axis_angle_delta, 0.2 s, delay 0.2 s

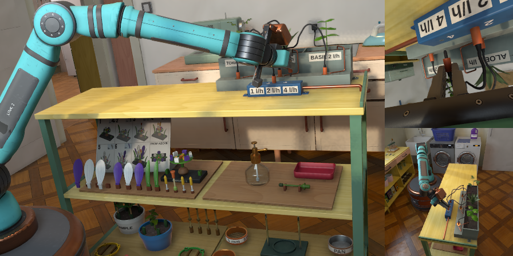R 226 -1033 865, 69 -58 -42, 64 76 0, 12. Camera -1193 -822 1154, 95 9 -31, 4 -99 -14

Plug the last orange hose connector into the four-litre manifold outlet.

position: -0.2 0.0 -2.4; rotation: 0.94 0.35 -0.04 0.1; gripper: 0.0
